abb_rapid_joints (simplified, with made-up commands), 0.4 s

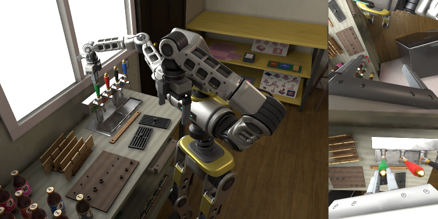R joints 27 114 -44 72 -65 83 12, 243 -675 350, 0 -1 -100, -71 -70 0, 18. L joints 154 32 -99 90 -33 115 -114, 280 137 643, 0 0 -100, 0 100 0, 110. Torso joints 488. Base. Camera 665 661 1124, -45 -67 -59, -82 57 -1
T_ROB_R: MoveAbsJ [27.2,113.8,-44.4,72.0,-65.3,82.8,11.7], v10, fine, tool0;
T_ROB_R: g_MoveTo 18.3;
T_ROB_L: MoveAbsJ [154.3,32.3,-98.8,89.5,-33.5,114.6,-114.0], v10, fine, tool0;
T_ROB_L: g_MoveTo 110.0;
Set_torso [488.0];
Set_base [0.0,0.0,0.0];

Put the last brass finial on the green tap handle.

T_ROB_R: MoveAbsJ [27.2,112.5,-46.2,72.0,-65.5,81.0,11.6], v30, fine, tool0;
T_ROB_R: g_MoveTo 0.0;
T_ROB_L: MoveAbsJ [154.2,31.7,-98.8,89.1,-33.5,114.6,-114.0], v10, fine, tool0;
